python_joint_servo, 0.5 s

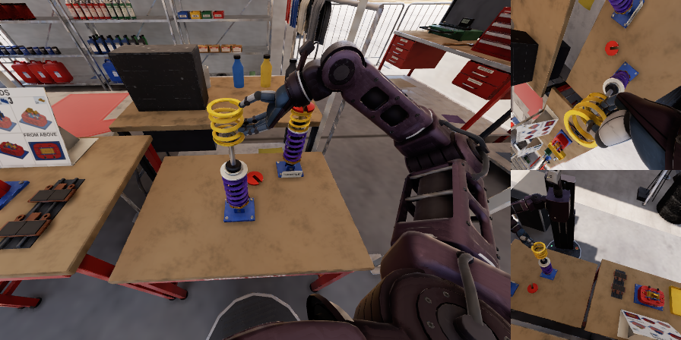R joints 80 61 -51 117 103 -65 162, 482 -100 1187, 37 93 0, 18 -7 -98, 33, tips 22 42 98, 16 89 103, 2 87 105, -11 86 102, -23 85 88. Torso joints 653. Base. Head -17 48. Camera 127 -26 1373, 64 -20 -74, -30 -96 0
arm.servo_j([1.391, 1.071, -0.886, 2.040, 1.798, -1.142, 2.830])
arm.gripper.move(0.033)
arm.move_thumb(0.022, 0.042, 0.098)
arm.move_index(0.016, 0.089, 0.103)
arm.move_middle(0.002, 0.087, 0.105)
arm.move_ring(-0.011, 0.086, 0.102)
arm.move_little(-0.023, 0.085, 0.088)
torso.move(0.653)
base.move(0.000, 0.000, 0.000)
head.move(-0.300, 0.831)

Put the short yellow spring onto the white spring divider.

arm.servo_j([1.107, 1.149, -0.955, 2.132, 1.645, -0.892, 2.730])
arm.gripper.move(0.018)
arm.move_thumb(0.021, 0.068, 0.076)
arm.move_index(0.018, 0.068, 0.107)
arm.move_middle(0.003, 0.067, 0.105)
arm.move_ring(-0.011, 0.085, 0.103)
arm.move_little(-0.024, 0.085, 0.088)
